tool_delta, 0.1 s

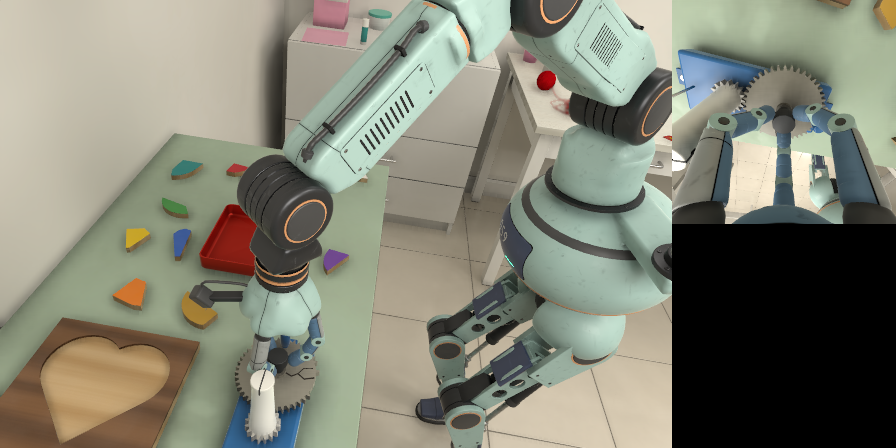R -28 536 387, -1 100 -1, 42 1 91, 25, tips 0 -21 146, 18 10 147, -17 10 147. Base. Camera 606, 6 62 78, 100 -9 0

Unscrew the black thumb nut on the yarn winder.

R500500500500500497484t500504500i497498499m504498498
